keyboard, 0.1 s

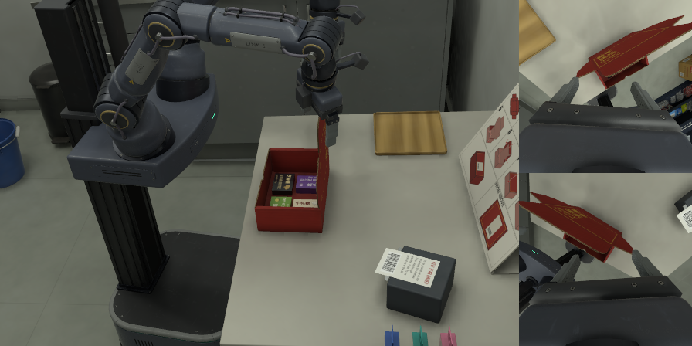R 45 758 1134, -4 97 24, 39 24 -89, 98. L 68 764 1350, -11 97 -22, -64 -24 -73, 97. Base. Camera 1885, -6 61 79, 99 10 0

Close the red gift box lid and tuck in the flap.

R> d7 f2 s1 L> d10 f1 s2
